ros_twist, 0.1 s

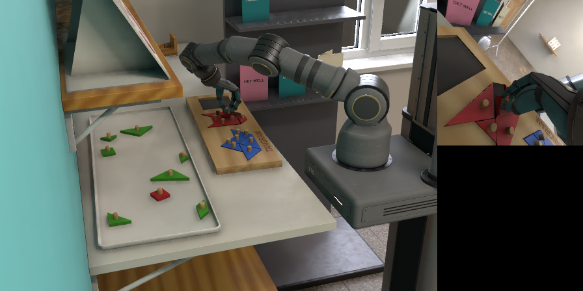R 287 -434 49, 0 0 -100, -100 -2 0, 6, tips 12 30 105, 20 48 105, 5 49 105. Base. Camera 740 1153 736, -23 -87 -44, -96 27 -3

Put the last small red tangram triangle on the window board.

twist: {linear: {x: 0.000, y: 0.001, z: -0.016}, angular: {x: 0.00, y: 0.00, z: 0.00}}
gripper: {position: 0.002}
thumb: {thumb_x: 0.000, thumb_y: 0.000, thumb_z: 0.000}
index: {index_x: 0.000, index_y: 0.000, index_z: 0.000}
middle: {middle_x: 0.000, middle_y: 0.000, middle_z: 0.000}
cmd_vel: {linear: {x: 0.000, y: 0.000}, angular: {z: 0.00}}
